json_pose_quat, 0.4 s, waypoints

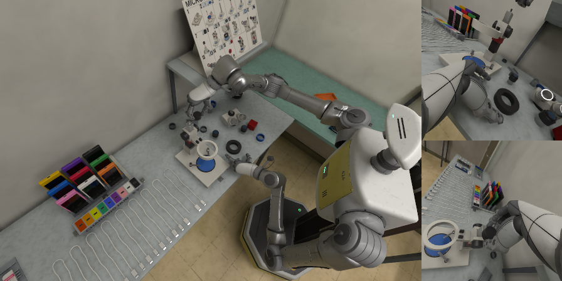R 712 -63 297, 5 3 -100, 73 68 6, 28, tips 15 28 134, 26 72 135, 6 72 135, -11 47 60. L 495 -88 49, 40 -77 -50, -89 -46 -1, 64, tips 10 4 134, 16 -106 135, 7 -47 80, -11 -44 71. Base. Camera 501 491 995, 13 -54 -83, -94 -34 7
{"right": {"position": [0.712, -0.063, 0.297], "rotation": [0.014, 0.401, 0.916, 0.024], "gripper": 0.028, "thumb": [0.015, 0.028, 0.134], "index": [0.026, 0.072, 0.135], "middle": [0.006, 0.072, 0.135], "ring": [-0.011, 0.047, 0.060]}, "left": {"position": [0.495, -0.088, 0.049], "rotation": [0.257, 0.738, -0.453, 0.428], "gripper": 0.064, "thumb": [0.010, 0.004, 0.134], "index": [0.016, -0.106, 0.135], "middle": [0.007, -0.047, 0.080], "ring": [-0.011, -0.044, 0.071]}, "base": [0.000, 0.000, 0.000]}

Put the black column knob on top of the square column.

{"right": {"position": [0.739, -0.037, 0.290], "rotation": [0.029, 0.451, 0.892, 0.017], "gripper": 0.013, "thumb": [0.015, 0.048, 0.128], "index": [0.024, 0.063, 0.132], "middle": [0.006, 0.062, 0.132], "ring": [-0.011, 0.046, 0.061]}, "left": {"rotation": [0.257, 0.738, -0.454, 0.428], "index": [0.016, -0.106, 0.136], "ring": [-0.011, -0.043, 0.071]}}
